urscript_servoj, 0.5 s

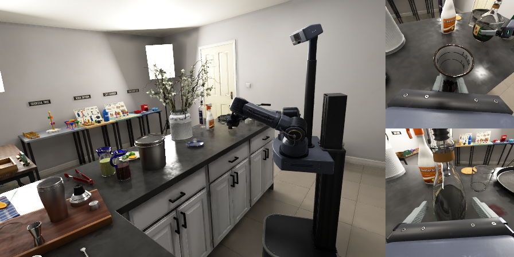R joints 92 85 103 75 101 -36 -31, 544 -643 995, 92 -3 -40, -4 -100 0, 110. L joints -9 67 51 89 74 -33 54, 519 -240 1047, 46 -64 -62, -81 -58 -1, 23. Torso joints 578. Base. Camera 187 1431 1466, 36 -90 -25, -93 -35 -8
servoj([1.6089, 1.4774, 1.8057, 1.3141, 1.7557, -0.6298, -0.5330]) # right
rq_move(0) # right
servoj([-0.1521, 1.1716, 0.8849, 1.5485, 1.2950, -0.5727, 0.9362]) # left
rq_move(202) # left
set_torso([0.578])
set_base([0.000, 0.000, 0.0000])

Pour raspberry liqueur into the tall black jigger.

servoj([1.5657, 1.4828, 1.7926, 1.2683, 1.7507, -0.6202, -0.5421]) # right
servoj([-0.1520, 1.1707, 0.8853, 1.5496, 1.2945, -0.5729, 0.9372]) # left
rq_move(255) # left
set_base([0.000, 0.000, -0.0001])
